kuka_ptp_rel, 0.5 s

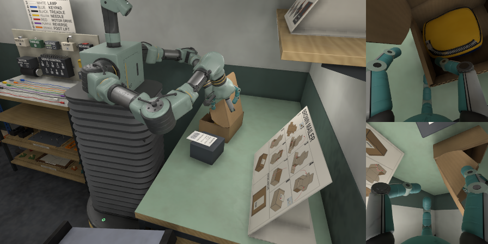R joints 83 34 -64 103 -133 100 107, 575 -83 214, 37 38 -85, -35 90 25, 68, tips 0 -22 133, 71 41 146, -19 11 133. L joints 74 54 -87 124 -155 76 -44, 527 189 60, 55 -22 -80, -22 -97 12, 66, tips 0 28 146, 57 -33 148, -25 -14 147. Torso joints 311. Base. Camera 571 -1003 645, -19 85 -49, 98 22 1

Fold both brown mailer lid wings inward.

R: PTP_REL {A1 0.03, A2 -0.38, A3 -0.10, A4 -0.12, A5 -0.20, A6 0.00, A7 0.24}
R: GRIP(68.3)
L: PTP_REL {A1 1.94, A2 0.43, A3 0.52, A4 1.22, A5 1.58, A6 1.68, A7 -0.66}
L: GRIP(72.9)
L: SET_index({index_x 10.8, index_y -6.1, index_z -1.5})
